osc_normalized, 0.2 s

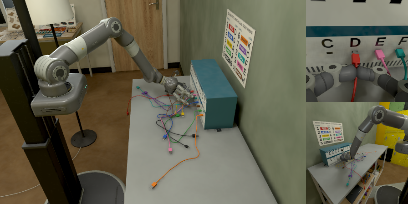R 754 312 60, 88 -17 -45, -17 -99 4, 0, tips 0 -12 159, 30 95 176, 0 7 160, -30 96 176. Base. Camera 509 -1015 893, 0 83 -55, 100 -4 -5

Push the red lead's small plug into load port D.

[-0.005, 0.008, -0.006, 0.000, 0.000, 0.000, 1.00, 0.000, 0.019, -0.013, 0.000, 0.006, 0.000, 0.000, -0.025, -0.019, 0.000, 0.006, 0.000, 0.000, 0.000, 0.000]
